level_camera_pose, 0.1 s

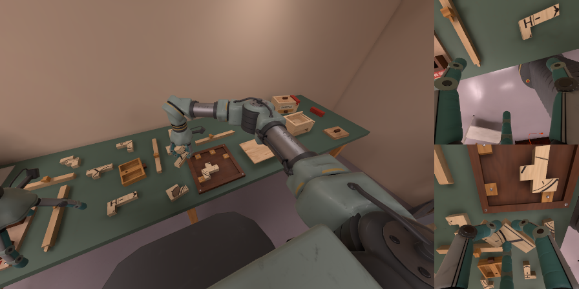R -147 503 455, -1 100 0, -19 0 -98, 28, tips 0 -19 147, 15 9 148, -25 15 147. L -468 434 130, 0 100 1, 79 0 61, 142, tips 0 82 147, 71 -41 147, -71 -41 147. Base. Camera 606, 0 70 72, 100 0 0
R463626364499600500481500402028t500500500i500500500m500500500 L383609283500600501579500561142t500500500i500500500m500500500 B500500500

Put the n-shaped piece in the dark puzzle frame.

R463626364499600500481500402014t500508497i489494495m510494496 B498551428
